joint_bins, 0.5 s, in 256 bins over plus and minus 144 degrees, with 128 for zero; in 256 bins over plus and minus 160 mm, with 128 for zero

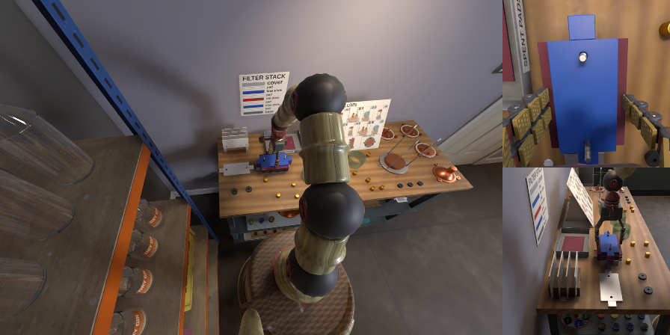R joints 17 22 33 88 0 37 86, 581 -165 88, -1 0 -100, -97 22 1, 96. Torso joints 265. Base. Camera 45 166 925, 52 -19 -83, -34 -94 0

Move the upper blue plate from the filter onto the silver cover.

128 128 128 128 128 128 128 144 128 128 128 128
